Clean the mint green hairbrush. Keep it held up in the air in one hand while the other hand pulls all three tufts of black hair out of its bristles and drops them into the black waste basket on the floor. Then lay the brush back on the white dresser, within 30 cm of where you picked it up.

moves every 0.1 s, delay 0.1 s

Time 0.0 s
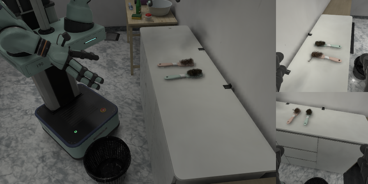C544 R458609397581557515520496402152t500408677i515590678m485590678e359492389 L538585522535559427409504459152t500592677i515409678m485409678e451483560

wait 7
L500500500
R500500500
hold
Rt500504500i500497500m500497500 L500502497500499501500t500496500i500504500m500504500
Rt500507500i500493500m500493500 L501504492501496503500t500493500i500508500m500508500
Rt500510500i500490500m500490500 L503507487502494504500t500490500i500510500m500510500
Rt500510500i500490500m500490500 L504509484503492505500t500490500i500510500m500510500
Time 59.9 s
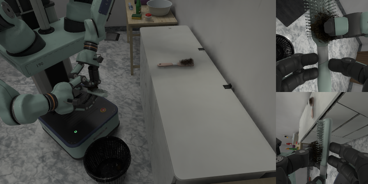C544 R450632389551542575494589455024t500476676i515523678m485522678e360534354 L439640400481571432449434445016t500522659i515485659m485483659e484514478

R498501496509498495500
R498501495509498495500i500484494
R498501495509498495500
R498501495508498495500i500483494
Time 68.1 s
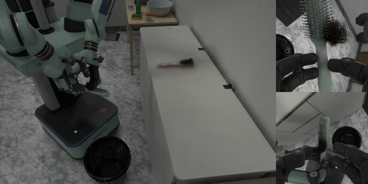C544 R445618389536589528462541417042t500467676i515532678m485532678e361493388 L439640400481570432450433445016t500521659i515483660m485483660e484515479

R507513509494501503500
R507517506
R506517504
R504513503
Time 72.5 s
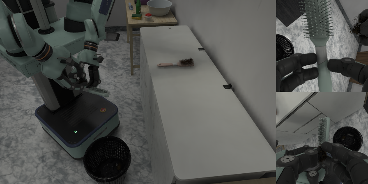C544 R444617387538586533465547419000t500492678i515508679m485508679e360493387 L439640400481570431450433445016t500521658i515483660m485483660e484515479

R494492488510497495500
R495493490508498496500
R496494492507499496500
hold
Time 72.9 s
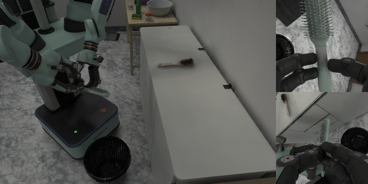C544 R442613383542578545471559425000t500492678i515508679m485508679e356497382 L439640400481570431450433445016t500521658i515483660m485483660e484515479

hold
hold
hold
hold
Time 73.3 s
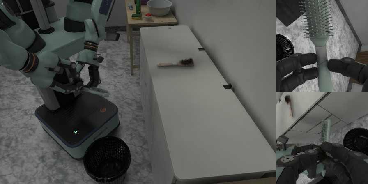C544 R442613382544577547472561426000t500493678i515508679m485508679e355498380 L439640400481570432450433445016t500521658i515483660m485483660e484515479

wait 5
R498511494501497497500e498513486 Lt500488494i500511494m500513492
R495523488503493494500
R493535482505490491500
R492542480505488489500
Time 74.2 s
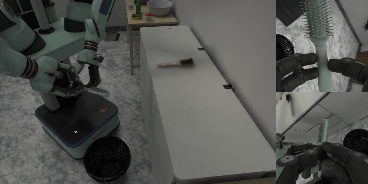C544 R441617380544574551478564426000t500493678i515508679m485508679e354503375 L439640400481570431450433445016t500521658i515483660m485483660e484515479

R492548480504487488500
R493551481503486488500
R495553485502486488500
R497555490500486488500 L502500501
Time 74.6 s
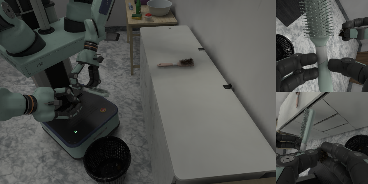C544 R437636372545563563503570428000t500493677i515508679m485508679e355526357 L439640400481570432450433445016t500521659i515483659m485484659e484515479

R499556494498487488500 L512499505502498500500
R501555498496487489500 L524499510505496501500
R503554503494487490500 L533498514507494501500
R505554506492488490500 L539498516508493501500
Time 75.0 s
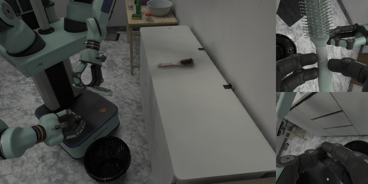C544 R437659369541556572529566431000t500493677i515508679m485508679e358552347 L444640402483573433451435442016t500521659i515483659m485484659e486513482

R507554510490489490500e509544495 L541498517508492501500
R508553513489490491500 L541498516508492501500
R509551516488490492500 L540498516508492501500
R510551517488490492500 L541498517509492501500
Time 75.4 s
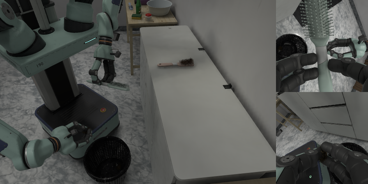C544 R439682373537560571550552431000t500493677i515507679m485508679e363571345 L461640409489579440460441430016t500521659i515483659m485484659e487508492

R510551517488491492500 L541498516509492501500
R509551518488491492500 L541498516508493501500
R509550518487491491500 L541498516508493501500
R510550518488491491500 L541498517509492501500
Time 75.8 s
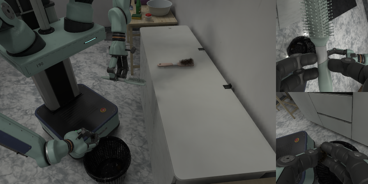C544 R443704380535567566565534432000t500493677i515507679m485508679e369586346 L478639416493586449469450419016t500521659i515483659m485484659e487504498

R510551518488491492500 L540498516509492501500
R510551517488491492500 L540498516508492500500
R509546516489491492500 L541499516508492500500e497498498
R507539514490493493500 L541498516509493501500
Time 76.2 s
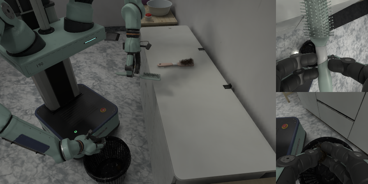C544 R448726388535573559577514438000t500493677i515507679m485508679e374602350 L495639423497591459480459411016t500521659i515483659m485484659e485502500

R505529510492495495500 L541499516509493501500
R503520507495497497500i500490496m500489495 L541499516508492501500
R502510503497498499500t500503496i500499497m500498497 L540499516508492500500
Rt500484499i500516499m500515499 L540498516509492500500
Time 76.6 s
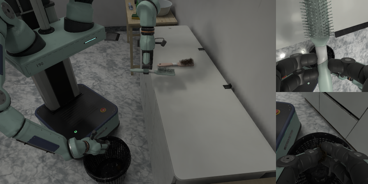C544 R450739392536576554583501444000t500493677i515507679m485508679e377612355 L513638430499595470490470405016t500521659i515483659m485484659e485503499

R500500500t500474500i500527500m500526500 L541498515509492501500
Rt500473500i500526500m500525500 L541498516508492501500
Rt500483500i500516500 L541499516508493501500
Rt500493500i500506500 L541499516508493500500
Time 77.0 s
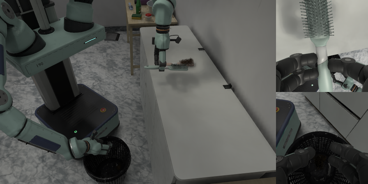C544 R450740392535577554584500445037t500470677i515529678m485529679e377613355 L530637437500598482502482402016t500521659i515483659m485484659e487506495

L541501515508492500500
L538505515508493501500t500487493m500512494e514521489
L533513513507494501500e516524490
L527520510505495500500
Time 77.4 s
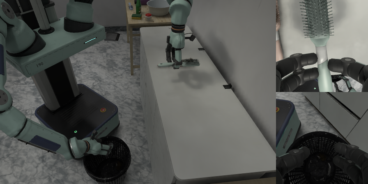C544 R450740392535577554584500445050t500463677i515535678m485535678e377612355 L547638443500600494512494401016t500521659i515483659m485484659e492513490

L518526507504497499500
L510528504502498499500
L504526502
L502522501
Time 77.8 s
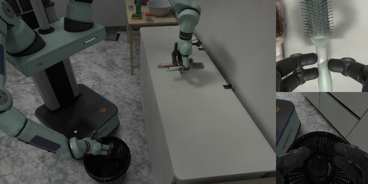C544 R450740392535577554584500445050t500463677i515535678m485535678e377612355 L555648447500600500518500402016t500521659i515483659m485484659e497524486

L500513501500500500500
hold
hold
hold
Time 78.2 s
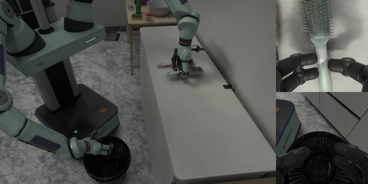C544 R450740392535577554584500445050t500463677i515535678m485535678e377612355 L556655447499600500518500402016t500521659i515483659m485484659e499528484

hold
hold
L500502500
L500504500
L500506500
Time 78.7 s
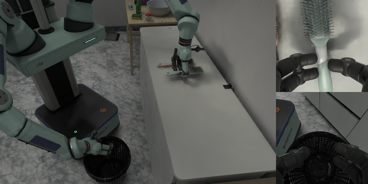C544 R450740392535577554584500445050t500463677i515535678m485535678e377612355 L556655447500600500518500402016t500521659i515483659m485484659e499528484

L500506500
L500506500
L500505500
L500506500
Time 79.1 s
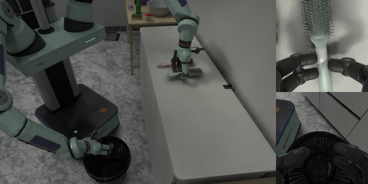C544 R450740392535577554584500445050t500463677i515535678m485535678e377612355 L556657447500600500518500402016t500521659i515483659m485484659e500529484

L500506500
L500506500
L500505500
L500505500
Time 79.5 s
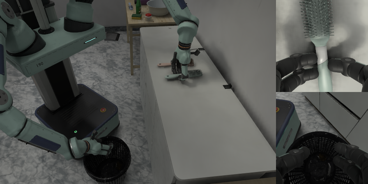C544 R450740392535577554584500445050t500463677i515535678m485535678e377612355 L556660447500600500518500402016t500521659i515483659m485484660e501531483

L500506500
L500506500
L500506500
L500500500
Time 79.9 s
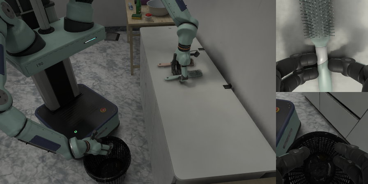C544 R450740392535577554584500445050t500463677i515535678m485535678e377612355 L556661447500600500518500402016t500521659i515483659m485483660e501532483

hold
hold
hold
Lt500486492i500509496
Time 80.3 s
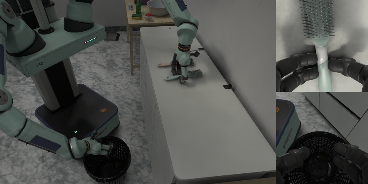C544 R450740392535577554584500445050t500463677i515535678m485535678e377613355 L556661447500600500518500402016t500522659i515483658m485484660e501532483

hold
R499497499 Lt500493496i500505498m500506497
R498493497 Lt500501500i500501500m500501500
R497488495 L500494501i500499500m500499500
R496484493 L500483501
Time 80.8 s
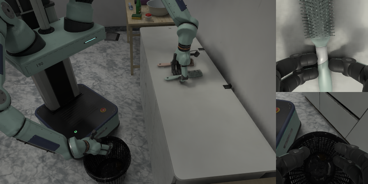C544 R450738392535577554584500445050t500463677i515535678m485535678e377611354 L556661447500600500518500402018t500523659i515483659m485483660e501532483

R495481491 L499469500t500500499i500499500m500499500
R494478491 L498459501500500499500i500499500m500499500
R493477491 L494455504499500497500t500504500i500495500m500494500
R493476490 L487455508497500494500t500507500i500491501m500490500
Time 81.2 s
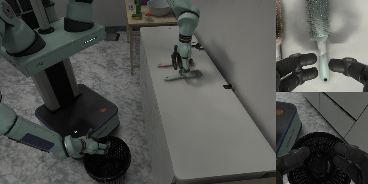C544 R447730388535577553583500445050t500463677i515535678m485535678e374604351 L556648447501600499518499402020t500524658i515482659m485481660e497524485

R493477490 L480458512495500492500t500510501i500488501m500488500
R494479491 L474463516493500490500t500508501i500490501m500491500
R495482493 L472467518493500489500t500504501
R496484494 L472469518493500489500t500501500
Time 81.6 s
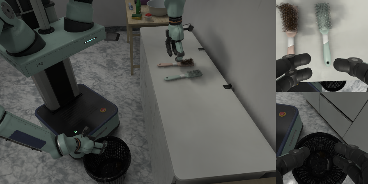C544 R445721384535577553583500445050t500463677i515535678m485535678e371595348 L547631453514599490517488402042t500534659i515470660m485469660e486505495

R497486494 L474472516494500490500t500500499m500499500
R497489496 L479478512495500492500i500499500
R498492496 L486485508497500494500
L494493504
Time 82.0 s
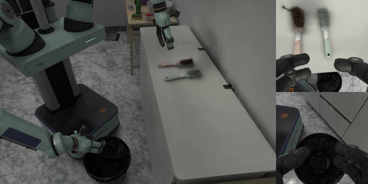C544 R443715382535577554583500445050t500463677i515535678m485535678e369589347 L538620459528594482515477404044t500534658i515468660m485468660e471490506

hold
hold
hold
hold
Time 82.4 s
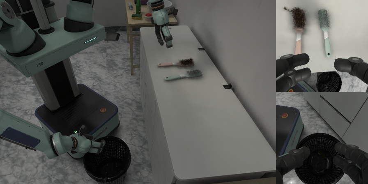C544 R443715382535577554584500445050t500463677i515535678m485535678e368589347 L537619459529594481514477404044t500534658i515468660m485468660e468488507

hold
hold
hold
hold
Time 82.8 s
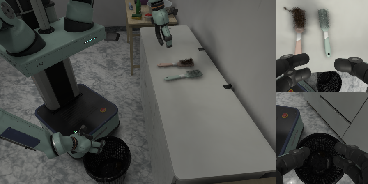C544 R443715382535577554584500445050t500463677i515535678m485535678e368589347 L537619459529594482514477404044t500534658i515468660m485468660e468488507

hold
hold
hold
hold
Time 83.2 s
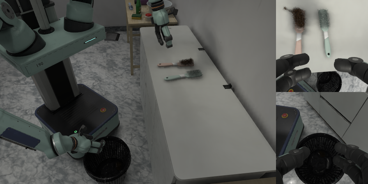C544 R443715382535577554584500445050t500463677i515535678m485535678e368589347 L537619459529594482514477404044t500534658i515468660m485468660e468488507

done
